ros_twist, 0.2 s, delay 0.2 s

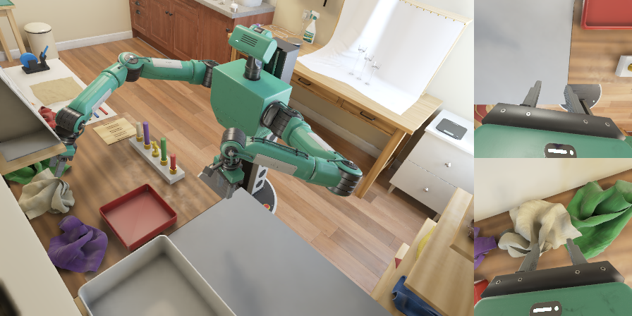R 874 -183 875, 47 -1 -88, -10 -99 -4, 56. L 502 333 973, 1 0 -100, -17 -99 0, 48. Base. Camera 1012 760 1727, -58 -46 -67, -71 69 14

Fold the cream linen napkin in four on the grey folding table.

right_twist: {linear: {x: 0.055, y: 0.021, z: -0.014}, angular: {x: 0.21, y: -0.16, z: -0.57}}
right_gripper: {position: 0.063}
left_twist: {linear: {x: 0.000, y: 0.000, z: 0.000}, angular: {x: 0.00, y: 0.00, z: 0.00}}
left_gripper: {position: 0.048}
cmd_vel: {linear: {x: 0.000, y: 0.000}, angular: {z: 0.00}}
